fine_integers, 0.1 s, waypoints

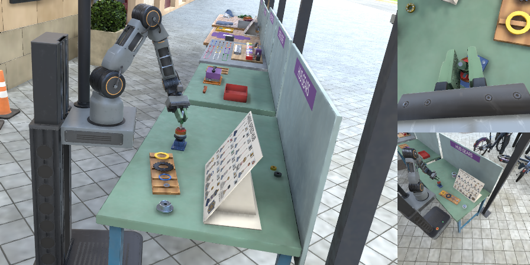R 387 54 991, 31 -73 -61, -92 -39 0, 15. Base. Camera 227 -1645 1617, 13 92 -37, 99 -10 11
38711,5379,99089,20458,-13482,10031,1541,0,0,0

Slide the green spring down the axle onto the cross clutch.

38730,5395,97439,20453,-13405,10055,1161,-3,1,0
